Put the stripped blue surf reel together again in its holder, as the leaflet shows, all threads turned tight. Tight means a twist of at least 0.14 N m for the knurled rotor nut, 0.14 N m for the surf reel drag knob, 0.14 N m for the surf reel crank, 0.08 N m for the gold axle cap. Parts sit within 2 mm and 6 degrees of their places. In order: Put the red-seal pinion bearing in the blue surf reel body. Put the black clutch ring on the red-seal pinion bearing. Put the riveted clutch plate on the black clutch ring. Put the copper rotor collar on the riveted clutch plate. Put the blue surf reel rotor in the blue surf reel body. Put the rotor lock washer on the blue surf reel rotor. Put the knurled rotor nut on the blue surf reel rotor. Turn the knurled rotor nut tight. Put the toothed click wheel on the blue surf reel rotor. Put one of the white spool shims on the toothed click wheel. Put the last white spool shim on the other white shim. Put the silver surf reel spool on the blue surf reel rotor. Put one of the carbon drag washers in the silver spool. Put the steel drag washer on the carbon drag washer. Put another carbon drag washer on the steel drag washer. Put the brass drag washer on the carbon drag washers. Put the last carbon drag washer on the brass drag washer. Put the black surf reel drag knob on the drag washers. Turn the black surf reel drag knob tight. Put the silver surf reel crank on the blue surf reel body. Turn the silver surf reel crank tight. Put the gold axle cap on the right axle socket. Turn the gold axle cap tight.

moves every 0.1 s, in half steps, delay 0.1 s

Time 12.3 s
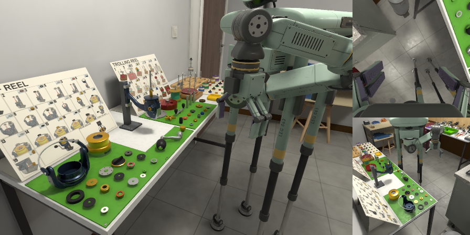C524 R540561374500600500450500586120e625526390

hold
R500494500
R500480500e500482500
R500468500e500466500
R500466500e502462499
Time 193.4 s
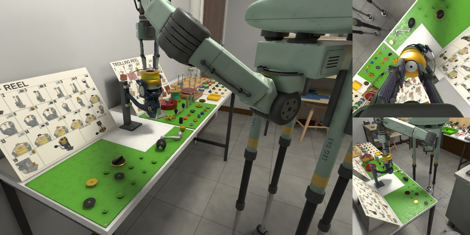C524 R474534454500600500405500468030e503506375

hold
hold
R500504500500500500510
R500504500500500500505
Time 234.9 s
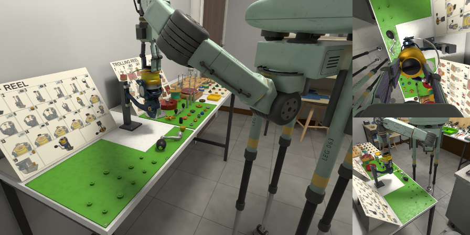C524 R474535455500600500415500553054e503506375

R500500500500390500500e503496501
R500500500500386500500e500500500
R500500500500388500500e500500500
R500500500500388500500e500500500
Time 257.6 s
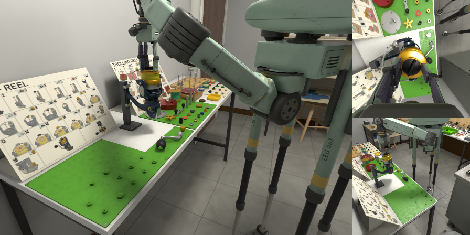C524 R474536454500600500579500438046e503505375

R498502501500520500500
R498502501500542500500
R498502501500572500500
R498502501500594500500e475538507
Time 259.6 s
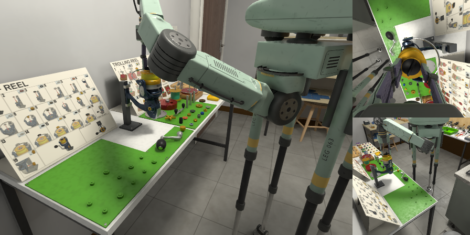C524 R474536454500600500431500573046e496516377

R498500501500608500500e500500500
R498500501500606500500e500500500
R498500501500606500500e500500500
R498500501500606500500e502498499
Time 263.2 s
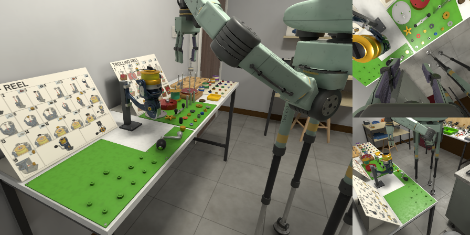C524 R510528464500600500588500547054e537509388

hold
hold
R498506496499496498473
R496514491499490498500
R491528480500480496500
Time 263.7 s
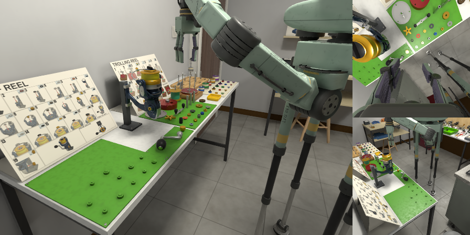C524 R510529464500600500588500548053e537509388

R486540469499470494500
R482554460499460489500
R478566453499450487500
R472574445498444486500
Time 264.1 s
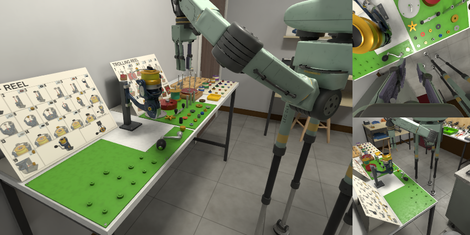C524 R507537458505600500576496565027e537513382

R471578443498442486500
R472582440497440484500
R473582442497440484500e512532450
R473580442498440486500
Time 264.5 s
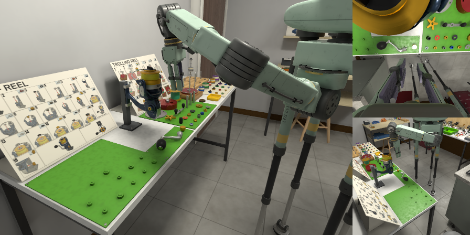C524 R501554445516599503540491591027e537521371

R471582443498438486500
R473580451497446488500
R474584459498456490500
R478584472499470494500
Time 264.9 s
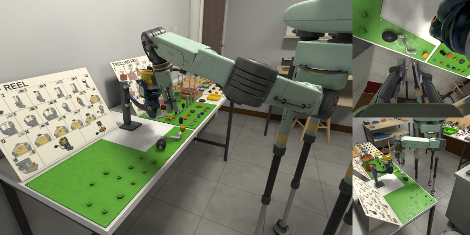C524 R495572434524597510497491600027e540529362

R483572488499484498500
R490550498
R495526503500498500500
R497512503500500500500
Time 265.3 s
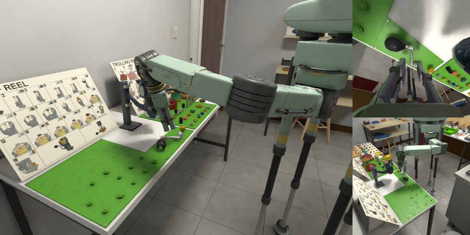C524 R492587430526596513481492598027e540536358

R498508501
hold
hold
R500500500
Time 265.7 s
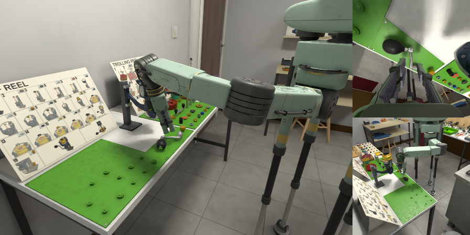C524 R491589430526596513481492598027e539538359

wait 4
R499500498
hold
hold
hold
R503514501
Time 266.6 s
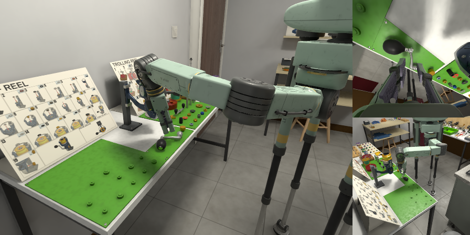C524 R491589430526596513481492598027e539538359

R506530504
R509544505
R510546507
R510540507e502512495
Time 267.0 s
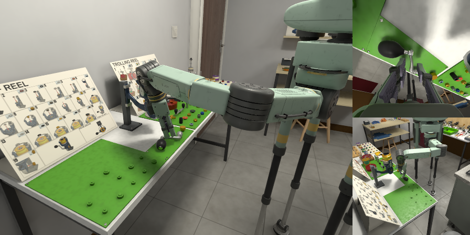C524 R493596431526596513481492598027e539540358

R508528503
R505514502
hold
hold
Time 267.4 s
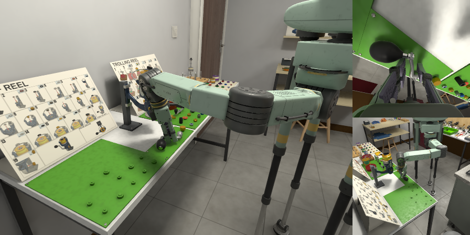C524 R494601432526596513481492598027e539543357

R500500500500500500472
hold
hold
hold
hold
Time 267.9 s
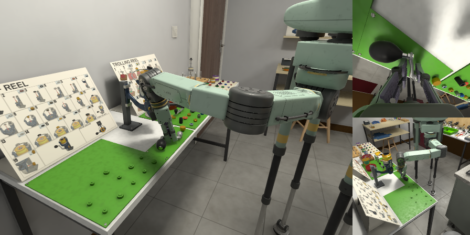C524 R494601432526596513481492598016e539542357

hold
hold
hold
hold
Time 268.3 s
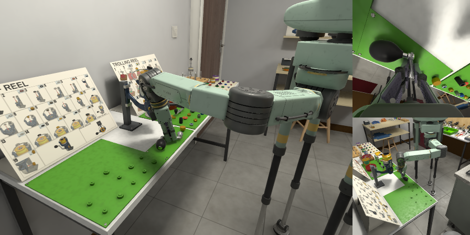C524 R494601432526596513481492598009e539543357

hold
R500488500
R500470500
R497444499501500502500
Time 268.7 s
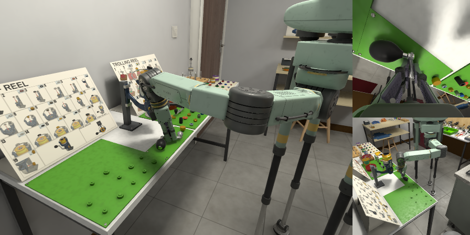C524 R494600432526596513481492598009e539542357

R497428497501502506500
R493434494504504518500
R487450491507508534500
R479462483510512550500
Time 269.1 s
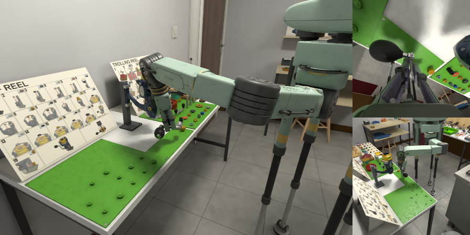C524 R493588431520597514483490598009e542536356

R476468480512514560500
R474470481514516564500
R474470481515516566500
R474470481514516564500
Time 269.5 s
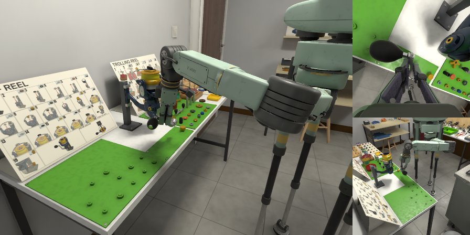C524 R488580427480595522500477597009e554535343

R474468481515516566500
R476468480516516563500
R474468481516516563500
R469472490513514558500
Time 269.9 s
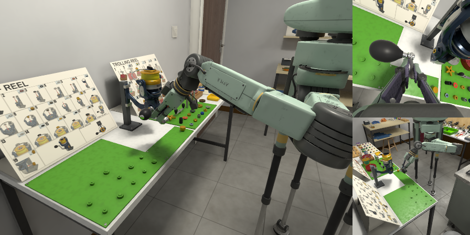C524 R482573423442573537525473593009e571546329

R461476502510512550500
R448484522507508534500
R443490533505504520500
R453498533
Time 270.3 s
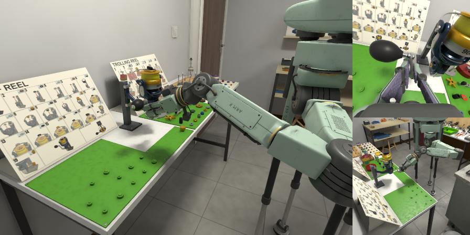C524 R474568424424545548542477588009e576561327

R472500520
R485500511
R494500505
R497500503
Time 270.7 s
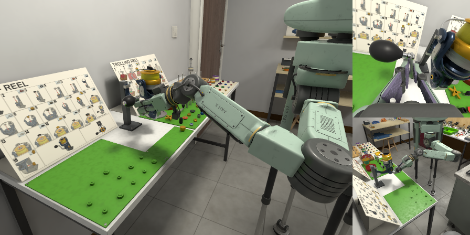C524 R467568429423541549544478587009e569563330

R498500501
hold
hold
hold
R504500509501498497500
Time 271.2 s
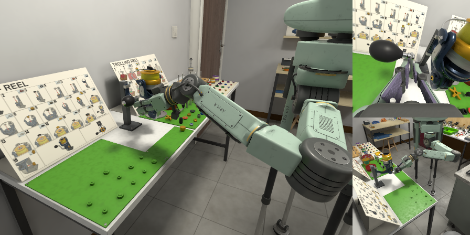C524 R466568429423542549544478587009e568563331

R508500516502498495500
R509500520503498497500
R508498516
R507500515
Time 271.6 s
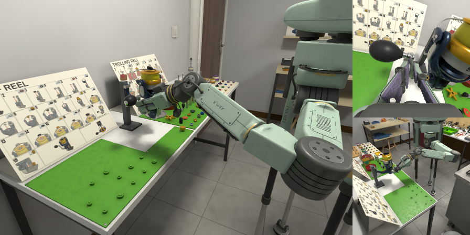C524 R468568433424543548542476588009e567563332

R505500511499500498500
R503500505
R501500502500500500500
hold
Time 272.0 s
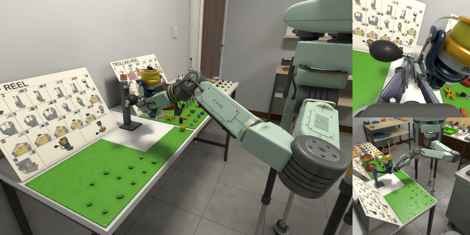C524 R468568434424543548541475588009e565562333

hold
R502500499503500505500
R504500498505500511500
R505502497507500515500
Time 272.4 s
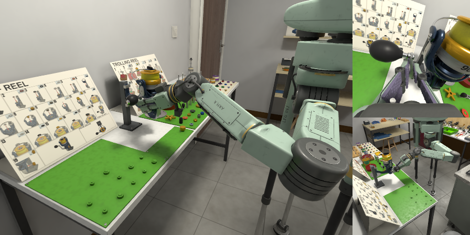C524 R469568434423541549542475587009e566564332

R505502497508500516500
R503500497505502511500
R500500496503502505500
hold
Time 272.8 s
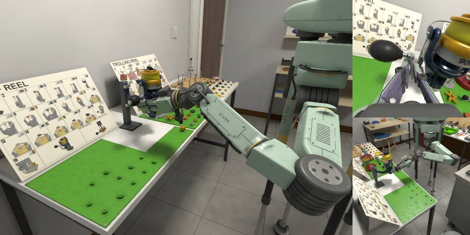C524 R470568434420531551545475586009e570573332

hold
R499498498
R500500500500498500513
hold
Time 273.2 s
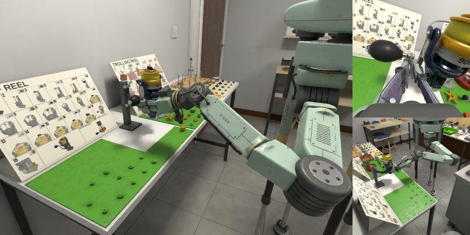C524 R470568434419530551545475586009e570574332

hold
R501500502
R503500501
R509496496498502496500
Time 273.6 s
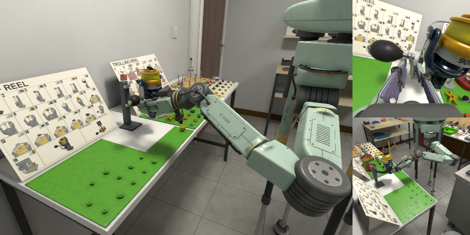C524 R470568434419530550544475586022e570574332

R518490487497500493478
R529482478496500486500
R534476473497500479500
R520466471501500469500e513420485
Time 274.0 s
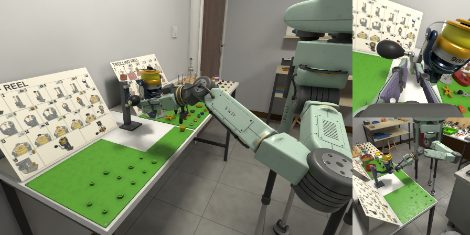C524 R475566430422537550543474587015e573568329

R503458472507498457500
R492448468512498446500
R489440466517498437500e465432520
R480446472521498435500
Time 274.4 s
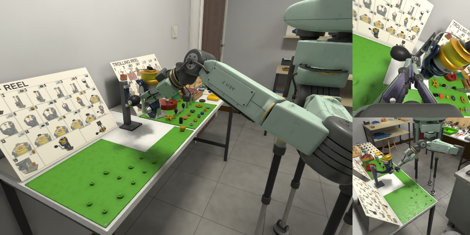C524 R475556423437558552529456585000e573550328

R466458478525500435500
R445476486530502440500
R428490492535502442500
R422502494535502446500
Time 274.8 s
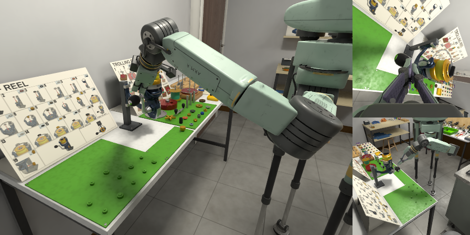C524 R466547419469569565503432573000e559543337

R425506495533500452500
R433514498532500454500
R442526503535500457500
R459544508534498464500
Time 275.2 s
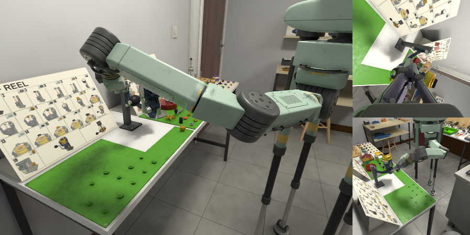C524 R451549419495557582477419555000e540545355

R479558512531498472500
R492550510525498482500
R496536506515498489500
R499518503506500495500
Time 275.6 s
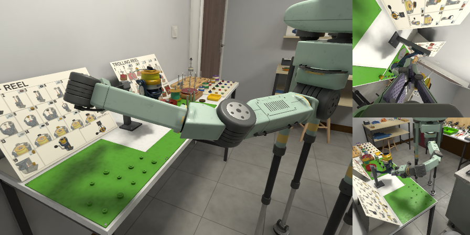C524 R447559421503539592461416537000e533555365

hold
hold
R500500500
hold
R508496498
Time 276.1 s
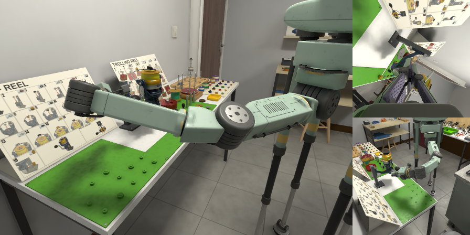C524 R447561421504537593460415536000e533557366

R520490495
R545484488
R572482480
R597498477
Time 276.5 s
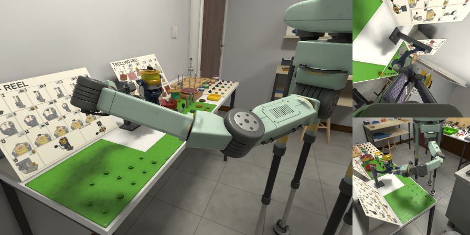C524 R454558420504538593460416536000e537559359

R611522477
R604556483e591570429
R589584488e582572449
R548602500e553568480
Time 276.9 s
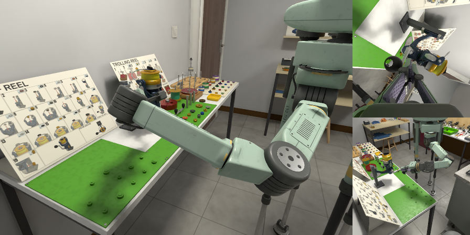C524 R476566416503537593460415535000e555571341

R507610510
R464604521
R426586525
R400552526
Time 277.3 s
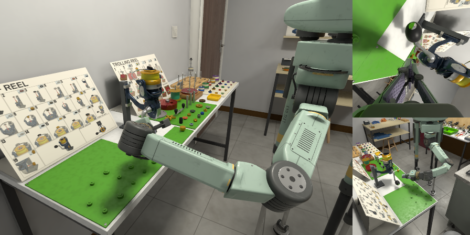C524 R474588418504537593460415535000e560584342

R385520527
R386484524
R403458518
R417436512
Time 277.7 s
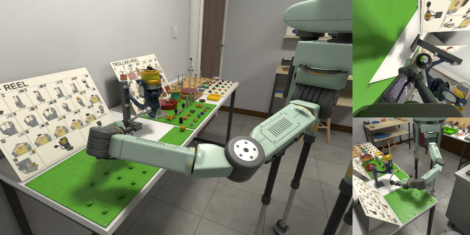C524 R451590423505537593460416536000e541577359

R440410504
R468392497
R508394488
R537404481
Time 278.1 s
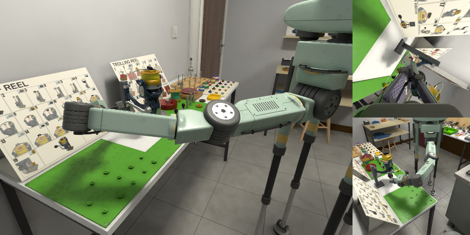C524 R442572424505537593460416536000e528559376

R568428475
R590450476e575522386
R605478476e585540393
R614510476e589554406
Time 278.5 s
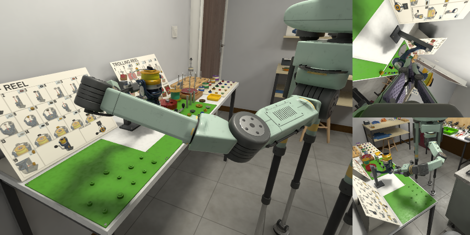C524 R457558419503538592460416536000e539560356

R608546481
R593576488
R560596496
R519610507
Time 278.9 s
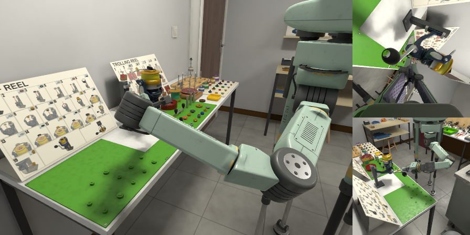C524 R478569415503537593460415535000e558574339

R476608515
R436590523
R405566528
R387532528
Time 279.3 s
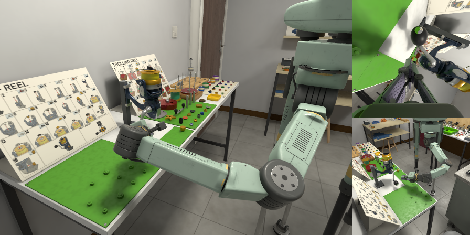C524 R471590419504537593460415535000e558585344

R387496523
R398466518
R410444515
R431414508
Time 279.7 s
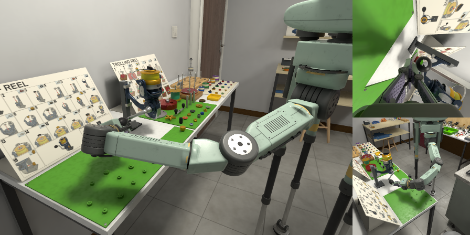C524 R448588424505537593460416536000e538575362

R458394500
R498388490
R532396483
R562422476e554504398
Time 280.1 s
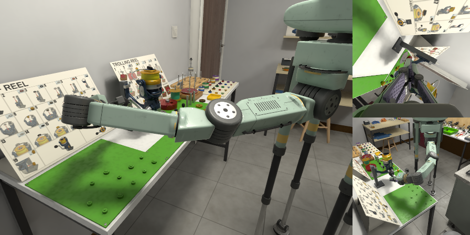C524 R443568423504537593460416536000e529558375

R583448475e569520391
R603474475e582538392
R615502478e591552401
R612538479
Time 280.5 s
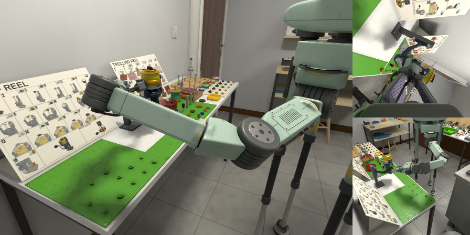C524 R462558418503538592460416536000e543561352

R597570486
R566594496
R528610504
R484608514
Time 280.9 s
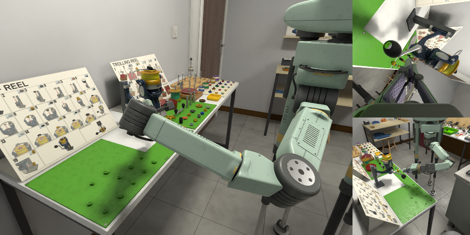C524 R480574416503537593460415535000e561577339

R442596522
R411570528
R390538529
R384504525
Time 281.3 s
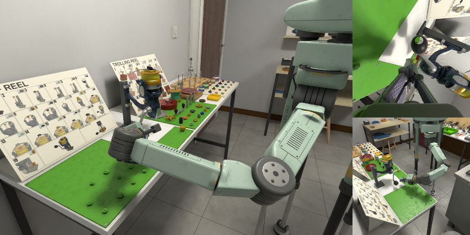C524 R466592420505537593460415535000e554584347

R395472520
R410450515
R429424509
R450406501
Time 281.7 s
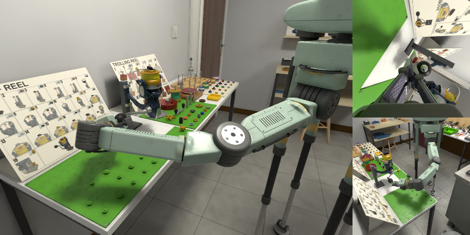C524 R445585424505537593460416536000e534571367

R485394491
R524390485
R556410478
R581438476e567518388
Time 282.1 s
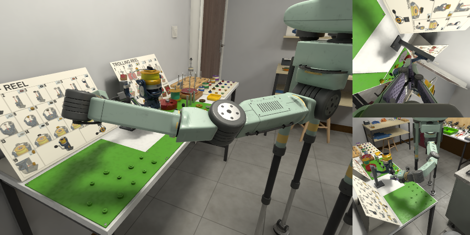C524 R445564422504538593460416536000e530558371

R597466475e578532391
R610496476e586546401
R613526477
R604562483
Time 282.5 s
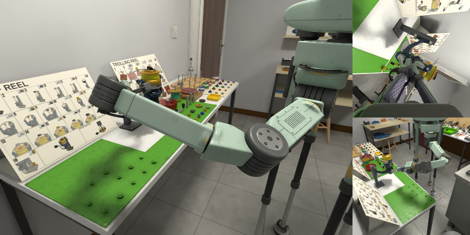C524 R466559417503538592460416536000e546564349

R580588492
R538606502
R497610512
R455600521
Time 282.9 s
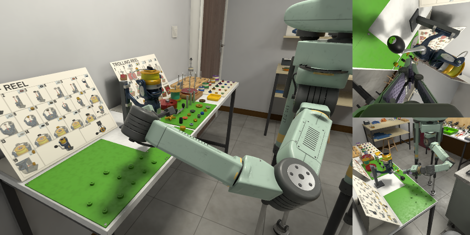C524 R480578416503537593460415535000e562580339

R420580526
R394548527
R382514526
R391480522
